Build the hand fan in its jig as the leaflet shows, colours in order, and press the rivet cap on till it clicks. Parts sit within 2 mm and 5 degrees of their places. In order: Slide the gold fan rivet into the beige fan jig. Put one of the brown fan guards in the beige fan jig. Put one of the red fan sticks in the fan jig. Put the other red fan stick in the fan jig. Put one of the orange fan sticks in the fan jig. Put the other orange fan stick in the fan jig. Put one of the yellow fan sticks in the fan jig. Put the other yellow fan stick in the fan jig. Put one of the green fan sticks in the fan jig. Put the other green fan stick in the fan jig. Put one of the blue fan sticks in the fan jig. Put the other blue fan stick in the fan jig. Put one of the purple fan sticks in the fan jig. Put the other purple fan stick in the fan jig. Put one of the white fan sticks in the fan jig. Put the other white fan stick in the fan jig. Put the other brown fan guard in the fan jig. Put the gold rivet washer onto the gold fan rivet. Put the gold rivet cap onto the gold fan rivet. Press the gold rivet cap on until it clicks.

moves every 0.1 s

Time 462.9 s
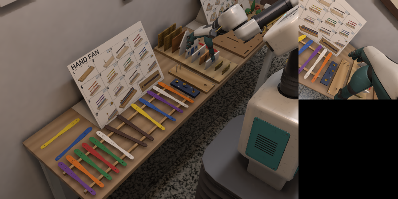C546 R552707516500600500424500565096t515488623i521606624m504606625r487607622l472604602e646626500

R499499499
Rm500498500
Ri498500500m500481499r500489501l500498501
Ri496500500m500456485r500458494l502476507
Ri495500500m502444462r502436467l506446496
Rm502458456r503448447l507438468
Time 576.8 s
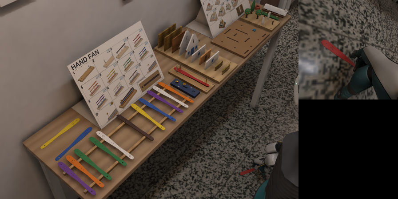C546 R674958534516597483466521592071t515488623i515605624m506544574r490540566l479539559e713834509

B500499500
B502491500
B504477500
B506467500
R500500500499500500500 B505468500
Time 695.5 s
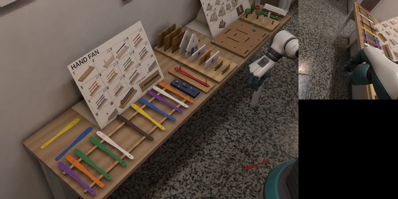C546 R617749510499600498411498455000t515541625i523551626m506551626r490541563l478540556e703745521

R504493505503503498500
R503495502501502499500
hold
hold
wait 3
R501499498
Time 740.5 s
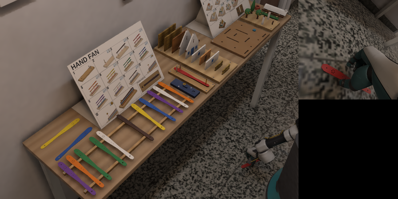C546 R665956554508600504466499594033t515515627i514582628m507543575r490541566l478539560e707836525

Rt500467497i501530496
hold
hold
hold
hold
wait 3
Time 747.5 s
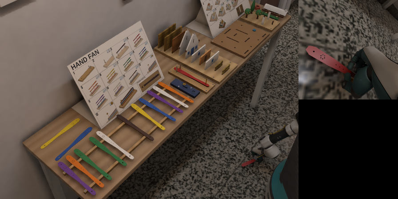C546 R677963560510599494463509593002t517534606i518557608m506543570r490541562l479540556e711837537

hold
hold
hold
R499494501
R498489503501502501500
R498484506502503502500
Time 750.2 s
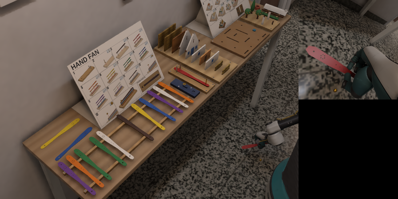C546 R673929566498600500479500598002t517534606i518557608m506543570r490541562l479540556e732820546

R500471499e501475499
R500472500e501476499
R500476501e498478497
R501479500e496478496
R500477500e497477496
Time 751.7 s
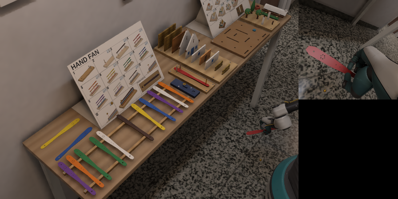C546 R673893566498600500479500598002t517534606i518557608m506543570r490541562l479540556e730783542

R501477500e497477498
R502478499e497477498
R500476499e498477498
R501476499e498477499
R501477500e497477498
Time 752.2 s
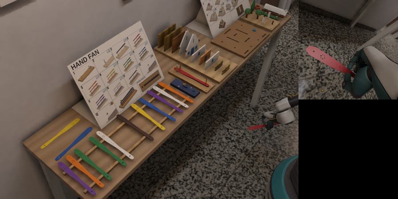C546 R674882565499600500479500598002t517534606i518557608m506543570r490541562l479540556e730771541

R502477500e497477499
R501478500500500499500e496477498
R501478500e497477499
R501478500e497478499
R502477500e499478499
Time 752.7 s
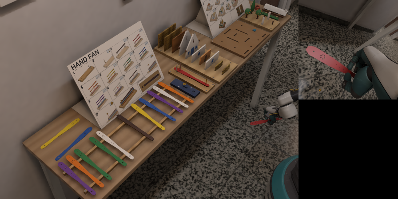C546 R674871566499600500479500598002t517534606i518557608m506543570r490541562l479540556e729759540

R501477499e499477499
R501478499e497478498
R502480499e494478497
R501484500e488478496
R501489500501500499500e490484497
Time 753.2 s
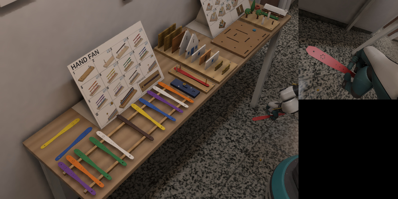C546 R675862566499600500479500598002t517534606i518557608m506543570r490541562l479540556e726747539

R500493499e495492499
R501496499e501498500
R500497500
hold
hold
R495497499500499502500
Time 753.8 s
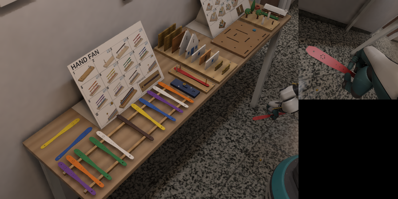C546 R675861566500600500479500598002t517534606i518557608m506543570r490541562l479540556e725745539

R489495498500498504500
R482493497501496507500
R477491496501495509500
R468487494500493512500
R459483492500490515500
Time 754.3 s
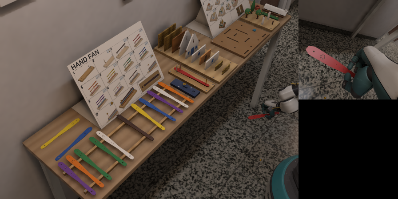C546 R664858564487599500472496596002t517534606i518557608m506543570r490541562l479540556e725745538

R459481490501490515500
R465482489500491514500
R468482489499491513500
R469482488499491512500
R467479484499490513500
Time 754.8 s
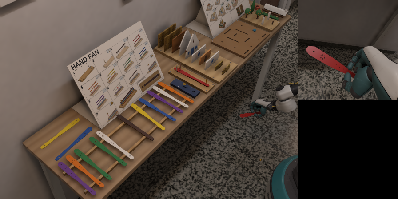C546 R645849559464593495458488590002t517534606i518557608m506543570r490541562l479540556e725745537

R465477482499488514500
R468477481498488513500
R473478482498490511500
R475477481498489510500
R473475478498487510500
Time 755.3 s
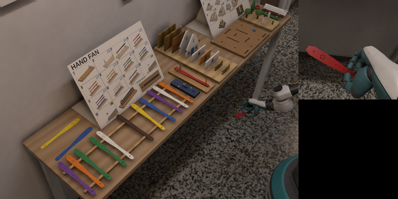C546 R628838549447583483444480580002t517534606i518557608m506543570r490541562l479540556e724746535

R473473476497487510500
R476473475497487510500
R479473475497486509500
R481474474498486508500
R482473473498485507500
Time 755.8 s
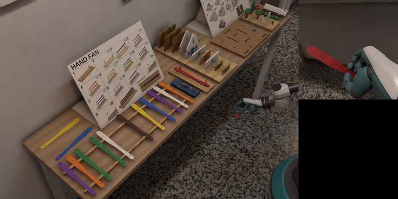C546 R615825535440573466429473566002t517534606i518557608m506543570r490541562l479540556e723746533

R484472471497484507500
R488474474498486505500e500501494
R491478478499488503500e500501492
R492478476499487502500e500501494
R493475473500484502500
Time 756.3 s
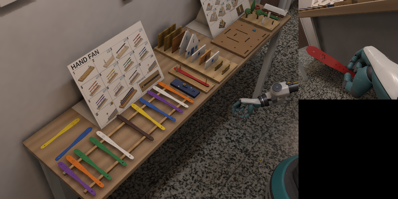C546 R609813522446567449417469547002t517534606i518557608m506543570r490541562l479540556e723746531

R495475473500483500500
R497477476501485499500
R499479479502486497500
R501480481504486496500
R502481485505487494500
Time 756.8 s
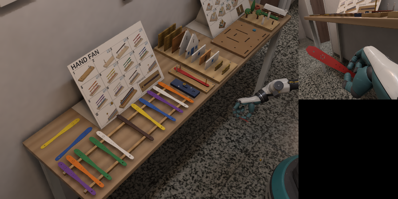C546 R608802509464570438407471521002t517534606i518557608m506543570r490541562l479540556e722747528

R503483488506489493500
R504484493507492492500
R506485497508494491500
R507486502508496490500
R506485505509498489500
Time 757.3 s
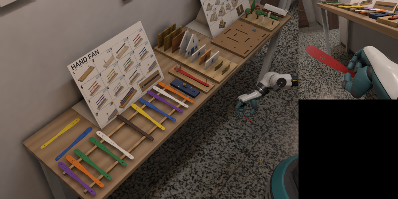C546 R611795507484581444401485505002t517534606i518557608m506543570r490541562l479540556e721747526

R506485509510501490500
R506485511510503490500
R507485514510505490500
R508482518511508490500
R509481520511510491500
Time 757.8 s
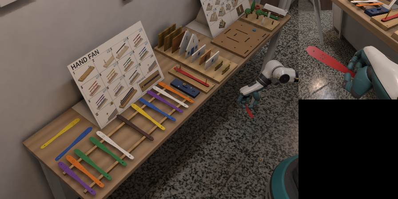C546 R615788515497592460401502511002t517534606i518557608m506543570r490541562l479540556e720747523

R509480521511511492500
R509480520509512493500
R509481519508512494500
R509481518508512494500
R510480518508513495500
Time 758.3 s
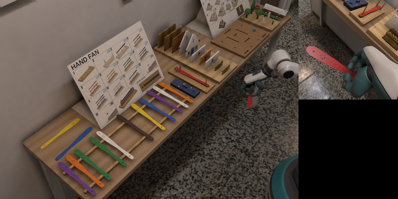C546 R620780525502597474406510531002t517534606i518557608m506543570r490541562l479540556e720747521

R511479518507514496500
R513479518507515496500
R513480517507515497500
R512481515506514498500
R513480515505514498500
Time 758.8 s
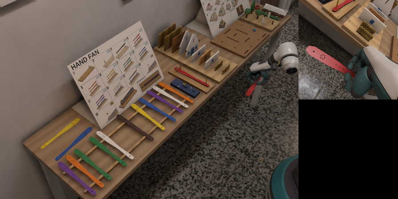C546 R626769536503599487419510558002t517534606i518557608m506543570r490541562l479540556e719747519

R515478516506516498500
R517478515506517499500
R516480513505516500500
R516481512504515500500
R517481511504515500500
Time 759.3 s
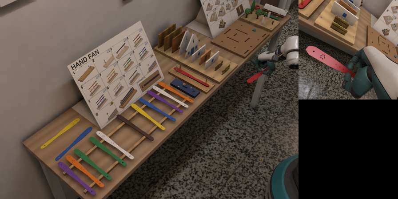C546 R634759544501600494440505579002t517534606i518557608m506543570r490541562l479540556e719747518

R516482509504514500500
R514485507503512500500t501502499
R510488505502510500500
R508491504502507500500
R505494502501504500500
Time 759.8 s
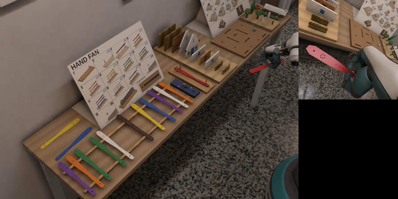C546 R641752548500600499457501590002t518534606i518557608m506543570r490541562l479540556e718747517

R503497500
hold
hold
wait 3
R500498498
hold
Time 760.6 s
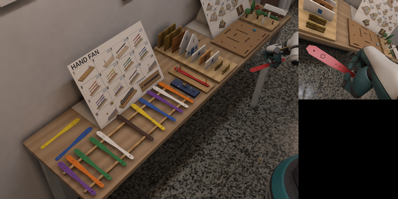C546 R641752549500600499458501591002t518534606i518557608m506543570r490541562l479540556e718747516

hold
hold
B501501499
B503504498
R500499499 B507509496
B510514494
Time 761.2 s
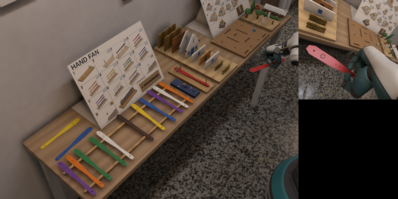C546 R641752548500600499459501591002t518534606i518557608m506543570r490541562l479540556e717746514

B513518492
B517522490
B520526487
B523530485
B526533484
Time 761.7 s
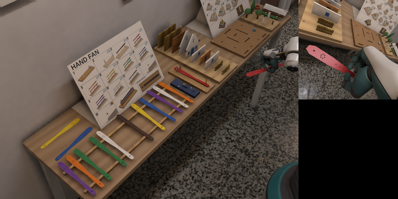C546 R635752539500600499462501593002t518534606i518557608m506543570r490541562l479540556e710746502

B529536483
B531540481
B534543479
B536546477
B538548476
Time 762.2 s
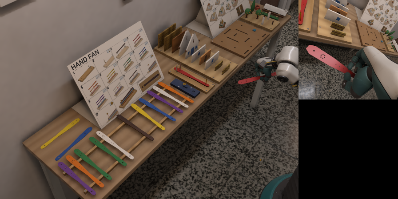C546 R624752524500600499469501595002t518534606i518557608m506543570r490541562l479540556e695746482

B540551475
B542553474
B544556473
B545557473
B545557472
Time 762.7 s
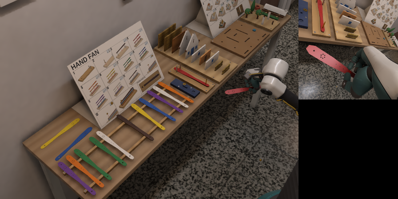C546 R607752506500600499479501598002t518534606i518557608m506543570r490541562l479540556e675747458

B546558471
B547559471
B547559472
B548560471
B547560471
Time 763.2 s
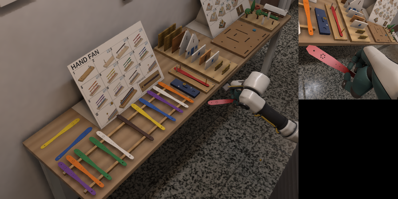C546 R587752488500600499489501599002t518534606i518557608m506543570r490541562l479540556e649747433

B546558471
B545557472
B544556473
B544555473
B542553474
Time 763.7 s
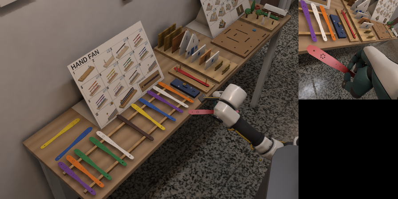C546 R566752473500600499500501600002t518534606i518557608m506543570r490541562l479540556e623747412

B540550475
B538548476
B536545478
B533543480
B530539481
